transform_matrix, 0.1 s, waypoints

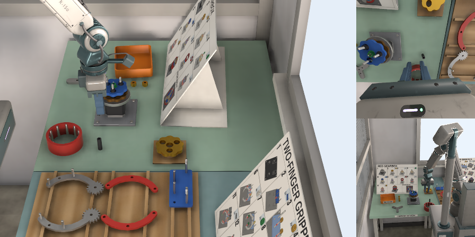R 408 205 119, 2 0 -100, 12 -99 0, 22. Base. Camera 632 -1023 1104, -1 77 -64, 100 1 0
matrix: 0.993 0.118 0.016 0.408 0.118 -0.993 0.004 0.205 0.017 -0.002 -1.000 0.119; gripper: 0.022
base: 0.000 0.000 0.000

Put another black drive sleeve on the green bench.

matrix: 0.973 0.231 0.005 0.427 0.231 -0.973 0.002 0.266 0.005 -0.001 -1.000 0.149
base: 0.000 0.000 -0.001
